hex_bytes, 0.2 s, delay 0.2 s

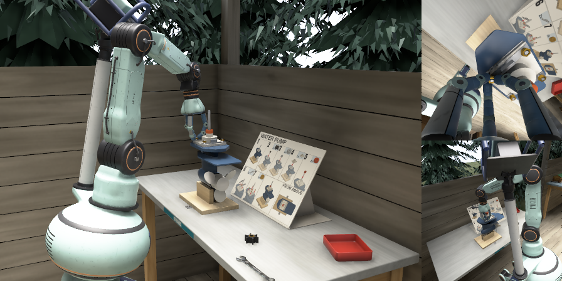R -58 317 1679, 12 99 -4, 69 -11 -72, 10, tips 0 -12 146, 7 9 145, -15 -1 146. Base. Camera 1313, 0 20 98, 100 0 0

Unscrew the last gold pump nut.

8007FE8057FA7F732EFFF7F37FE808800800800802811801800800800
